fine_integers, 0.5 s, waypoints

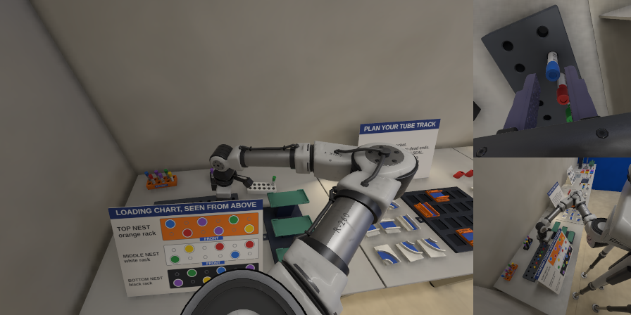R 615 85 905, 0 1 -100, -100 -8 0, 28. Base. Camera 253 8 1465, 74 7 -67, 9 -100 0
61492,8493,90519,-23009,21302,131,2797,0,0,0

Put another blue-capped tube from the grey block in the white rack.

61522,8511,87787,-23010,21301,142,2797,-20,-16,0
